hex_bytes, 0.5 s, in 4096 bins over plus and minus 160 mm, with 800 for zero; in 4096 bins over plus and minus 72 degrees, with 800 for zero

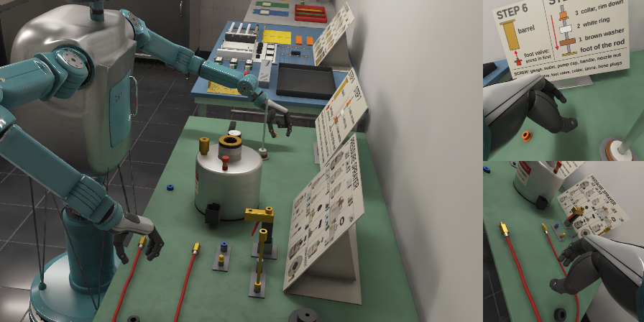R -191 754 899, 0 100 0, 91 0 41, 40, tips 15 19 124, 23 74 125, 6 74 125. L 201 803 1704, 16 87 -46, -97 5 -24, 25, tips 15 -19 124, 16 -74 125, 7 -44 74. Base. Camera 868, 3 48 88, 100 -6 0

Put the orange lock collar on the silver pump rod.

80080080080080080095D80080080080080080080080080066B7CC705800800800D487FA7827F38018647F3800800800800800800
